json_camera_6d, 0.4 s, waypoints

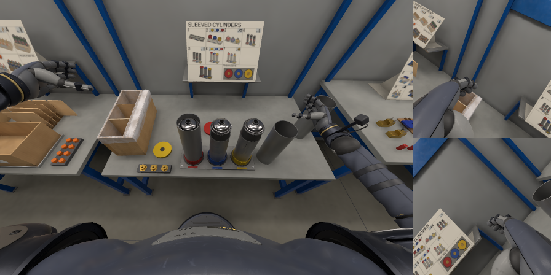R 397 -140 588, -75 -51 42, 66 -62 43, 96, tips 14 -28 114, 21 122 114, 4 122 115, -12 123 111, -29 119 90. L -362 -177 403, 62 -21 76, 70 58 -41, 96, tips 15 28 114, 21 -121 114, 4 -122 115, -12 -123 112, -29 -118 91. Base. Head 0 55. Camera 1506, 0 -57 -82
{"right": {"position": [0.397, -0.140, 0.588], "rotation": [-0.041, -0.600, -0.799, 0.660, -0.616, 0.430], "gripper": 0.096, "thumb": [0.014, -0.028, 0.114], "index": [0.021, 0.122, 0.114], "middle": [0.004, 0.122, 0.115], "ring": [-0.012, 0.123, 0.111], "little": [-0.029, 0.119, 0.090]}, "left": {"position": [-0.362, -0.177, 0.403], "rotation": [0.352, -0.786, -0.508, 0.705, 0.580, -0.409], "gripper": 0.096, "thumb": [0.015, 0.028, 0.114], "index": [0.021, -0.121, 0.114], "middle": [0.004, -0.122, 0.115], "ring": [-0.012, -0.123, 0.112], "little": [-0.029, -0.118, 0.091]}, "base": [0.000, 0.000, 0.000], "head": [-0.001, 0.960]}

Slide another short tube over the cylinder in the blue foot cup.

{"right": {"position": [0.398, -0.066, 0.583], "rotation": [-0.003, -0.574, -0.819, 0.641, -0.630, 0.439], "gripper": 0.096, "thumb": [0.015, -0.029, 0.113], "index": [0.021, 0.122, 0.114], "middle": [0.004, 0.122, 0.115], "ring": [-0.012, 0.123, 0.111], "little": [-0.029, 0.120, 0.090]}, "left": {"position": [-0.362, -0.177, 0.403], "rotation": [0.352, -0.786, -0.508, 0.705, 0.579, -0.409], "gripper": 0.096, "thumb": [0.015, 0.029, 0.113], "index": [0.021, -0.122, 0.114], "middle": [0.004, -0.122, 0.115], "ring": [-0.012, -0.123, 0.112], "little": [-0.028, -0.119, 0.091]}, "base": [0.000, 0.000, 0.000], "head": [0.000, 0.960]}
